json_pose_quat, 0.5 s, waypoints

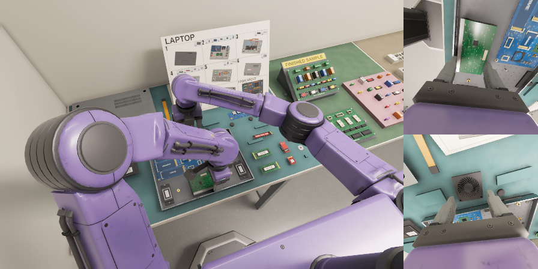R 571 59 36, -1 0 -100, -8 -100 0, 72. L 355 34 38, 0 0 -100, 100 1 0, 61. Base. Camera 123 174 712, 50 -19 -84, -33 -95 2
{"right": {"position": [0.571, 0.059, 0.036], "rotation": [0.000, 0.999, -0.041, -0.004], "gripper": 0.072}, "left": {"position": [0.355, 0.034, 0.038], "rotation": [0.002, 0.705, 0.709, -0.001], "gripper": 0.061}, "base": [0.000, 0.000, 0.000]}

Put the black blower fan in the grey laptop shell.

{"right": {"position": [0.571, 0.059, 0.034], "rotation": [0.000, 0.999, -0.040, -0.002]}, "left": {"gripper": 0.056}}
